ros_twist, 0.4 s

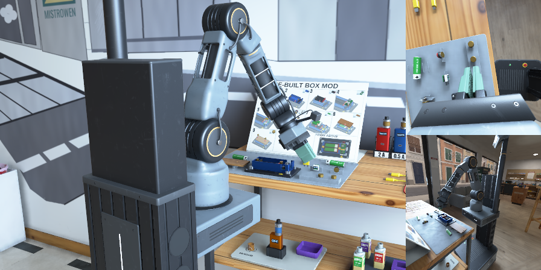R 411 -128 923, 10 -57 -82, -99 -17 0, 4. Base. Camera -756 -711 1281, 74 64 -21, 65 -76 -3

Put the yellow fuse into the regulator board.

twist: {linear: {x: 0.023, y: 0.153, z: 0.023}, angular: {x: 0.00, y: 0.02, z: 0.00}}
gripper: {position: 0.000}
cmd_vel: {linear: {x: 0.000, y: 0.000}, angular: {z: 0.000}}
